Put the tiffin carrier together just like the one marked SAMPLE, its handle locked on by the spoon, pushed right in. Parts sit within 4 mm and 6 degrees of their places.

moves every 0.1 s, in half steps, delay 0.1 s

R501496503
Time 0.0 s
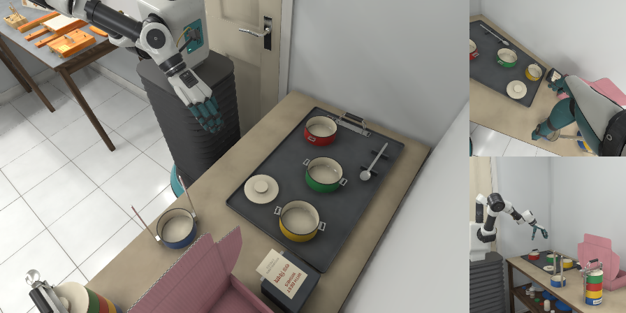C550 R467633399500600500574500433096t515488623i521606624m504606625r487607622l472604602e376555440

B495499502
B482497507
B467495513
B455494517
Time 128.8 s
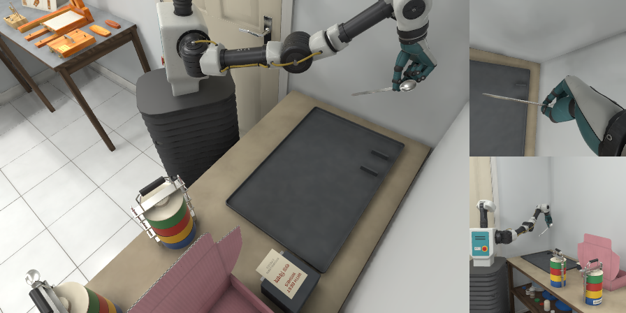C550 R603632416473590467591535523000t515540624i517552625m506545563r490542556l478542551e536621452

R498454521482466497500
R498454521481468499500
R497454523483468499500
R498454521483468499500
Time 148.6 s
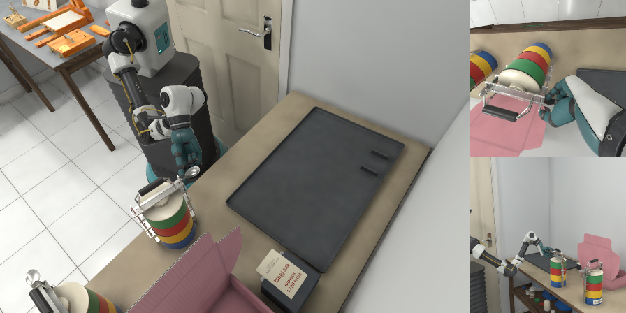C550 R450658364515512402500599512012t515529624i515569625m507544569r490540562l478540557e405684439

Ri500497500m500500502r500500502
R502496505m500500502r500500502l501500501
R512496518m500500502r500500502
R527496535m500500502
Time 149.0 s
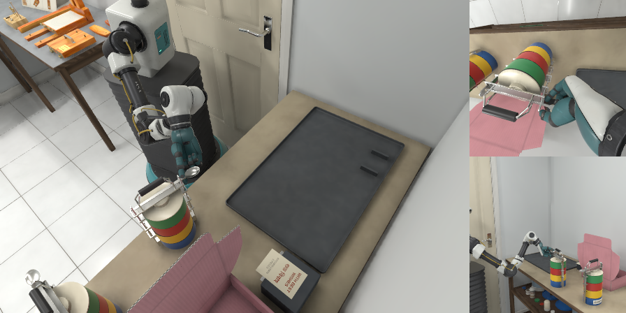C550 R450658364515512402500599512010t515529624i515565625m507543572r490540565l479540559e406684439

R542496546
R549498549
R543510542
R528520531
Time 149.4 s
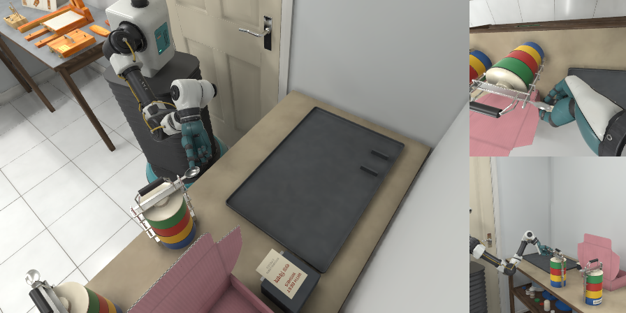C550 R458658372516512402500599512010t515529624i515564625m507543574r490540566l479540560e416686447

R506518511
R489506495
R481498488
R481498488
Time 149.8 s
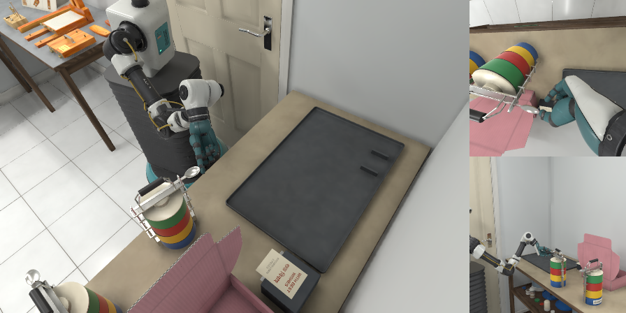C550 R461661374515512402500599512010t515529624i515564625m507543574r490540566l479540560e418689451

hold
hold
hold
hold
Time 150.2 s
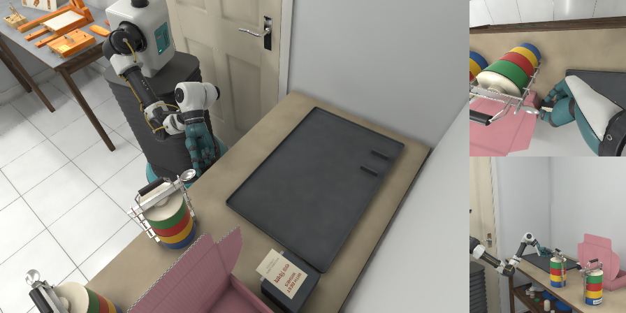C550 R459662373515512402500599512010t515529624i515564625m507543574r490540566l479540560e415689449

hold
R497496501
R496496500
R496496500
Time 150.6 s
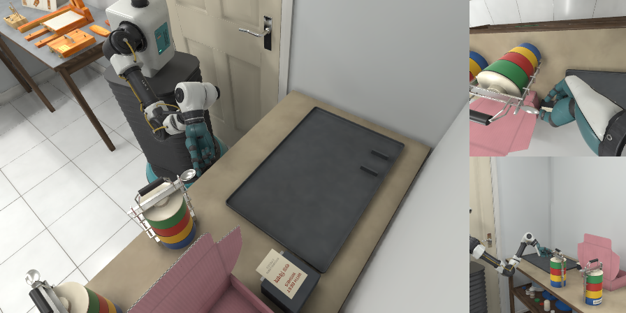C550 R458662372515512402500599512010t515529624i515564625m507543574r490540566l479540560e415689448

hold
hold
hold
R513494516t500499500i500501500
R527490533t500494500i500506500
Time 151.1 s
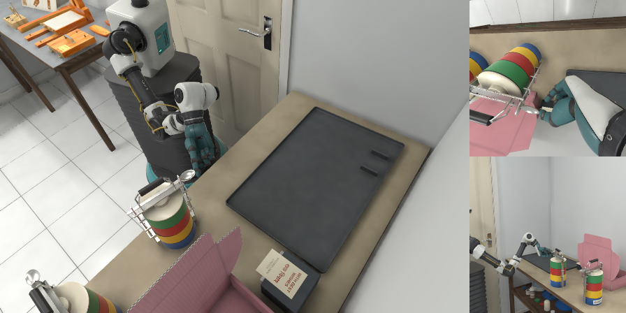C550 R458662372515512402500599512010t515529624i515564625m507543574r490540566l479540560e415689448

R537478552
R535466562t500495500i500505500
R531460565t500492500i500508500
R529460564t500495500i500505500
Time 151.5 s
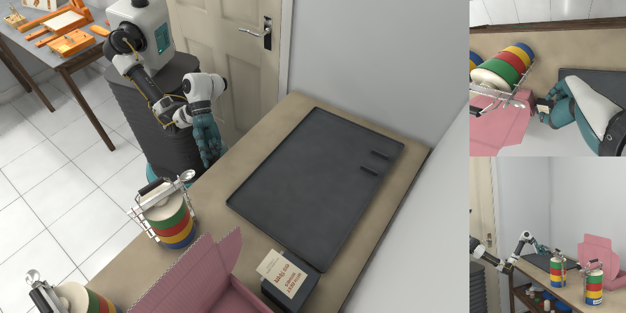C550 R465658381516512402500599512018t515524624i515570625m507544574r490540566l479540560e425688456

R523466553t500492500i500508500
R517476537
R509486521
hold
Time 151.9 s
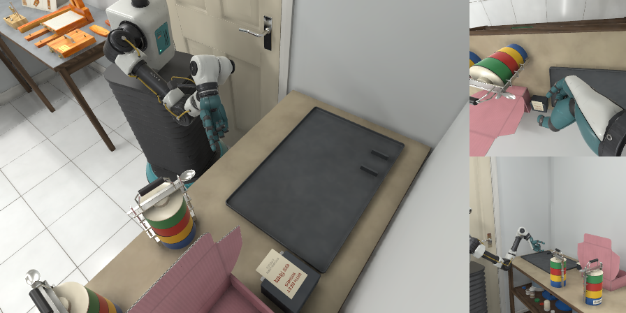C550 R470652392516512402500599512030t515516624i515578625m507544574r490540566l479540560e435684465

hold
hold
hold
hold
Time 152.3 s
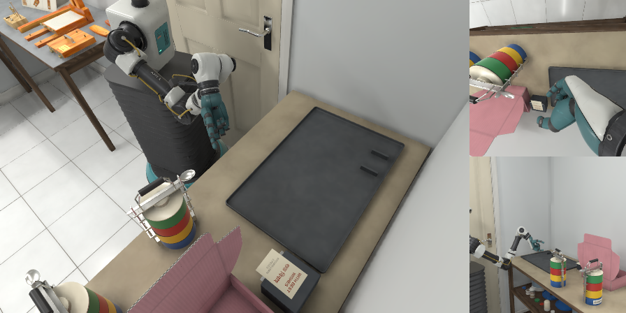C550 R470652392515512402500599512032t515515624i515579625m507544574r490540566l479540560e436684466

hold
hold
hold
hold
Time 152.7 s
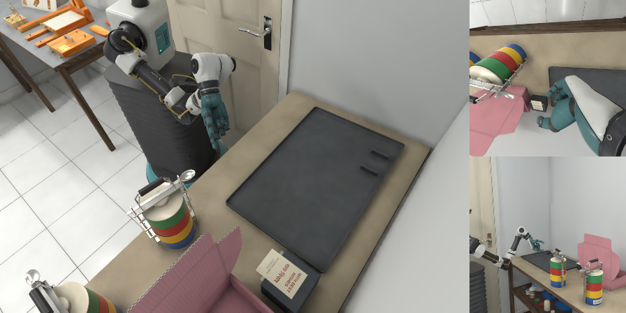C550 R470652392515512402500599512032t515515624i515579625m507544574r490540566l479540560e436684466

done
